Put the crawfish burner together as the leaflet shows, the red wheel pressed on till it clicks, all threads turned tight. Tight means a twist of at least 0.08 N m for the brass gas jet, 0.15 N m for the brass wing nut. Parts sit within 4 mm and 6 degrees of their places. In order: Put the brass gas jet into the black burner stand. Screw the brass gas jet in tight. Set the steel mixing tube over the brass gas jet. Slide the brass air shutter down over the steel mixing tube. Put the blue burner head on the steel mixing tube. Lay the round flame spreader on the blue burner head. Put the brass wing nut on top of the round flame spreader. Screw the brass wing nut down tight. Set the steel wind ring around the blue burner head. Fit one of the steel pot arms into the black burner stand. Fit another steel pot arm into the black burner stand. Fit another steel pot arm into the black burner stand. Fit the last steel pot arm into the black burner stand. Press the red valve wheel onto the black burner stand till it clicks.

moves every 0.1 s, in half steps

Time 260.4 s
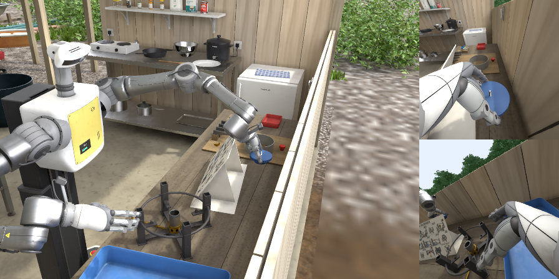C527 R439671459540550577589500455104t509490633i525612635m507613635r489613631e310656428 L563680570550586495490500401061t510502634i517398636m507451567r489454560e483609611

Lt499470500 B497478500
Lt499471500 B498485500
Lt499471500 B499491500
Lt499470500
Lt499470500
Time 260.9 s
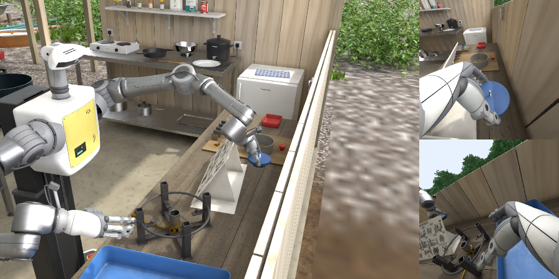C527 R437671454540550577589500455104t509490633i525612635m507613635r489613631e308656421 L561680565550586495490500401061t510502634i517398636m507451567r489454560e481609604

Lt499470500
Lt499470500
Lt499470500
Lt499470500
Lt499470500
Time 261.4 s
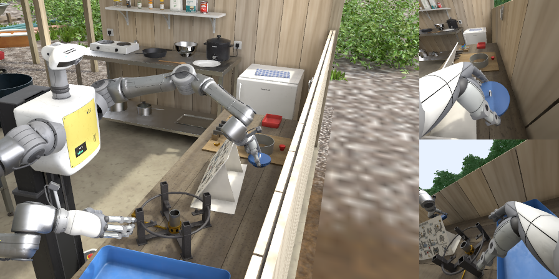C527 R437671454540550577589500454104t509490633i525612635m507613635r489613631e308657422 L561680565550586495490500401061t510502634i517398636m507451567r489454560e481609604

Lt499470500
Lt499470500
Lt499470500
L495492503t499470500
L495472503t499471500
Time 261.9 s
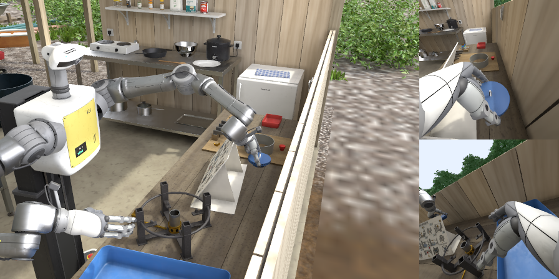C527 R437671454540550577589500455104t509490633i525612635m507613635r489613631e308657422 L561680565550587495490500401061t510502634i517398636m507451567r489454560e481609604

L495446503t499470500
L496416501t499470500
L494398501t499470500
L483390493500502500500t499471500
L470392485500504500500t499471500
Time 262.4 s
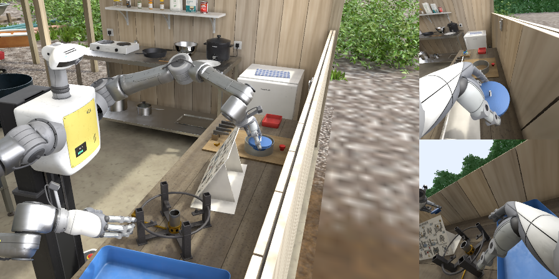C527 R437671454540550577589500455104t509490633i525612635m507613635r489613631e308657422 L559657564550587494489500401061t510502634i517398636m507451567r489454560e477598606

L452406472500508500500t499471500
L436424461500510500500t499470500
L421448450500512500500t499471500
L414468447498512500500t499470500
L410486444498512500500t499471500
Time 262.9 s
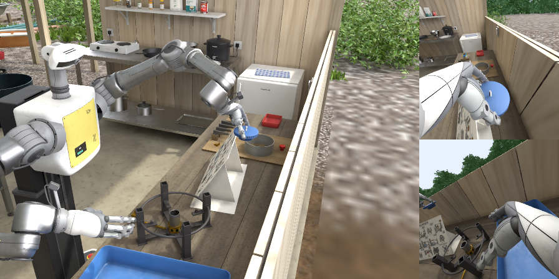C527 R437671454540550577589500455104t509490633i525612635m507613635r489613631e308657422 L540643551550586489479499402061t510502634i517398636m507451567r489454560e471585606

L408498442500514500500t499471500
L409504440500514502500t499471500
L409504440500514502500t499470500
L408502442500514502500t499470501
L408502442498514502500t499471500
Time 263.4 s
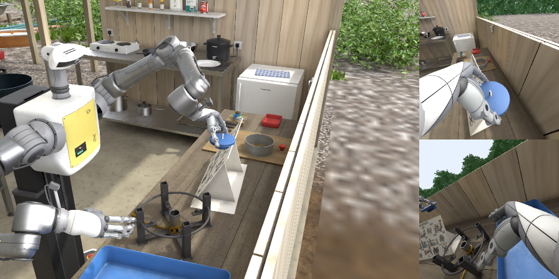C527 R437671454540550577589500455104t509490633i525612635m507613635r489613631e308657422 L517644535547586482466499406061t510502634i517398636m507451567r489454560e468580601

L408502442498514502500t499471500
L408502442500514500500t499470500
L408502442500512500500t499471500
L410506444500512502500t499471500e477492445
L416516445498514502500t499471500
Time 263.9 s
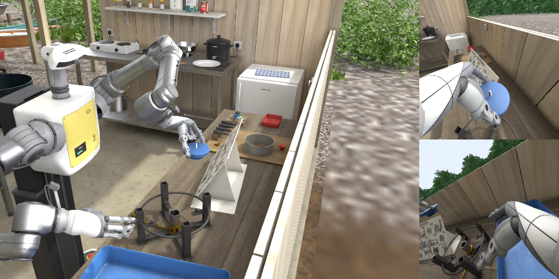C527 R437671454540550577589500455104t509490633i525612635m507613635r489613631e308656421 L493647518545586476455499411061t510502634i517398636m507451567r489454560e462577589

L421528450498512502500t499471500
L432542460500510500500t499471500
L443554466500510500500t499471500
L458566475t499471501
L470572483500504502500t499471501
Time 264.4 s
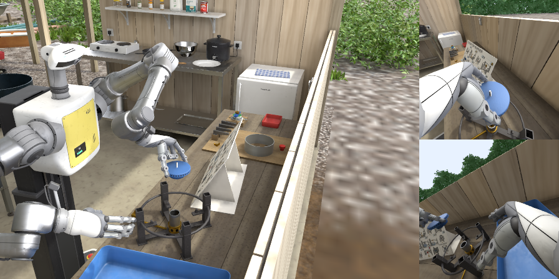C527 R437671454540550577589500455104t509490633i525612635m507613635r489613631e308656421 L478662508543586473448499414061t510502634i517398636m507451567r489454560e460582575

L479574492500504502500t499471500
L486572498t500470500
L493570503t500470500
L495570503t500470500
L497570504t500471500
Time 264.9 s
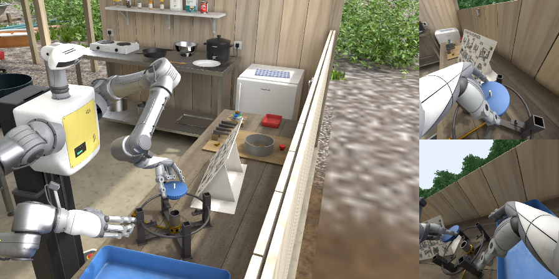C527 R437671454540550577589500455104t509490633i525612635m507613635r489613631e308656421 L476683507542586472447498415061t510502634i517398636m507451567r489454560e462595568

L497568504t500471500
L497560504t500471500
L495548503t500470501
L497530504t500470501
L497514504t500470501
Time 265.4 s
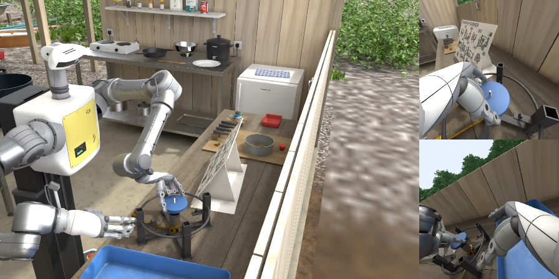C527 R437671454540550577589500455104t509490633i525612635m507613635r489613631e308656421 L476697507542586472447498415061t510502635i517398636m507451567r489454560e463605563

L497502504t500470500
Lt500470500
Lt500470500
L497494504t500471500
Lt500471500
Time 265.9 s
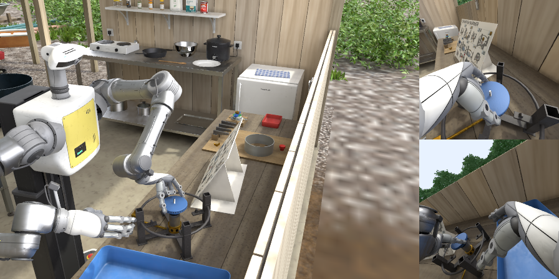C527 R437671454540550577589500455104t509490633i525612635m507613635r489613631e308656421 L476697507542586472447498415061t510502634i517398636m507451567r489454560e463606563

L497502504500500498500t500471500
L495510503t500471501
L495512503500500498500t500471501
L497512504t500471501
L497512504t500470500
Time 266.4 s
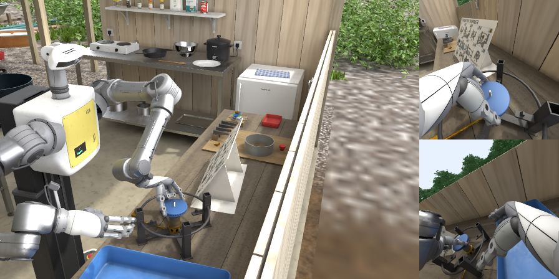C527 R437671454540550577589500455104t509490633i525612635m507613635r489613631e308656421 L476701507543586472447499415061t510502634i517398636m507451567r489454560e463608562

L495510503t500470500
L495506503t500470500
L497506504t500471500
Lt500471500
Lt500471500
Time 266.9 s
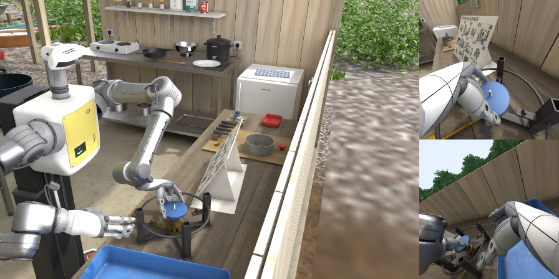C527 R437671454540550577589500455104t509490633i525612635m507613635r489613631e308656421 L476704507543586472447499415061t510502634i517398636m507451567r489454560e463610561

Lt500471501
Lt500471501
L498498502t500475501i501526501
Lt500489501i500510501
L497496504t500500499i500499500
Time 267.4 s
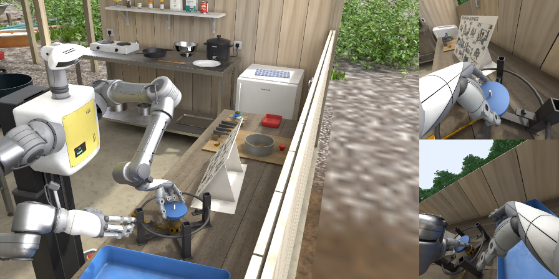C527 R437671454540550577589500455104t509490633i525612635m507613635r489613631e308656421 L476704507543586472447499415062t510503634i517398636m507451567r489454560e463610561

L499494504t500501500
L500490502i500499500
L498472502t500500501
L497452504t500501500i500498500
L497436504t499504499i500494499m500501503r500501502
